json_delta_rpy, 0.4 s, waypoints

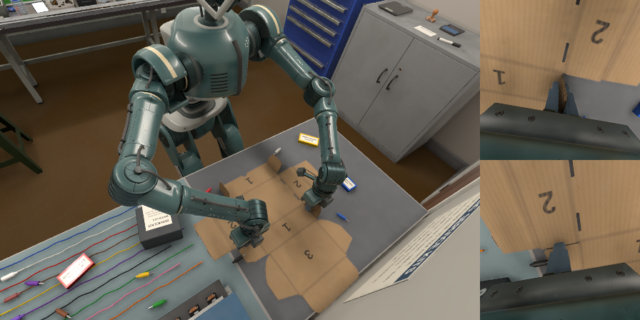R 468 -269 15, 0 0 -100, 22 98 0, 0. L 550 -17 21, 1 0 -100, 23 97 0, 7. Base. Camera 588 -535 813, -35 49 -79, 74 67 9

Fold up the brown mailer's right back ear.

{"right": {"position": {"x": -2.7, "y": -10.8, "z": 10.2}, "rotation": {"roll": -0.4, "pitch": -0.2, "yaw": -0.3}}, "left": {"position": {"x": -1.7, "y": 3.6, "z": -0.1}, "rotation": {"roll": 0.0, "pitch": -0.1, "yaw": 0.0}, "grip": 0.00}, "base": {"forward": -0.2, "left": -0.2, "turn_left": 0.0}}
